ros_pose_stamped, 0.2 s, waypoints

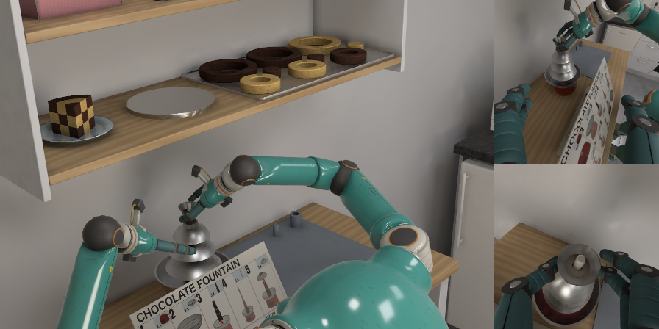R 579 -56 1180, 74 18 -65, 40 -90 20, 48, tips 0 -30 146, 12 41 147, -12 29 147. L 385 181 1254, 35 -75 -56, -91 -42 0, 126, tips 0 75 145, 12 -74 147, -12 -74 147. Base. Camera -709 924 2002, 67 -62 -40, -69 -72 -4
right_pose: {position: {x: 0.5785, y: -0.0556, z: 1.1797}, orientation: {x: 0.879, y: 0.229, z: 0.418, w: 0.004}}
right_gripper: {position: 0.0477}
right_thumb: {thumb_x: 0.0000, thumb_y: -0.0296, thumb_z: 0.1460}
right_index: {index_x: 0.0115, index_y: 0.0412, index_z: 0.1467}
right_middle: {middle_x: -0.0115, middle_y: 0.0292, middle_z: 0.1472}
left_pose: {position: {x: 0.3852, y: 0.1809, z: 1.2537}, orientation: {x: 0.743, y: -0.475, z: 0.398, w: 0.253}}
left_gripper: {position: 0.1261}
left_thumb: {thumb_x: 0.0000, thumb_y: 0.0752, thumb_z: 0.1454}
left_index: {index_x: 0.0115, index_y: -0.0741, index_z: 0.1465}
left_middle: {middle_x: -0.0115, middle_y: -0.0741, middle_z: 0.1465}
base: {forward: 0.0000, left: 0.0000, turn_left: 0.000}

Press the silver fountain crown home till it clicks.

right_pose: {position: {x: 0.5786, y: -0.0556, z: 1.1794}, orientation: {x: 0.879, y: 0.229, z: 0.418, w: 0.004}}
right_gripper: {position: 0.0259}
right_thumb: {thumb_x: 0.0000, thumb_y: -0.0172, thumb_z: 0.1439}
right_index: {index_x: 0.0115, index_y: 0.0424, index_z: 0.1467}
right_middle: {middle_x: -0.0115, middle_y: 0.0138, middle_z: 0.1433}
left_pose: {position: {x: 0.3853, y: 0.1809, z: 1.2535}, orientation: {x: 0.743, y: -0.475, z: 0.398, w: 0.253}}
